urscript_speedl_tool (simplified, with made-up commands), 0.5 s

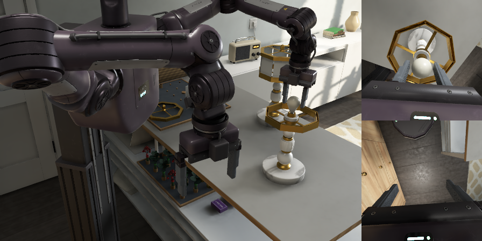R 53 473 606, 0 100 0, 88 0 47, 110. L 389 551 1141, 0 100 0, 80 0 -60, 54. Base. Camera 1594, 0 48 88, 100 1 0

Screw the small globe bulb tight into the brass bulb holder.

right: speedl(in_tool([0.000, 0.000, 0.000, 0.00, 0.00, 0.00]), a=5)
right: rq_move(0)
left: speedl(in_tool([-0.001, -0.003, 0.000, 0.00, 0.01, -1.97]), a=5)
left: rq_move(131)
set_base([0.000, 0.000, 0.000])
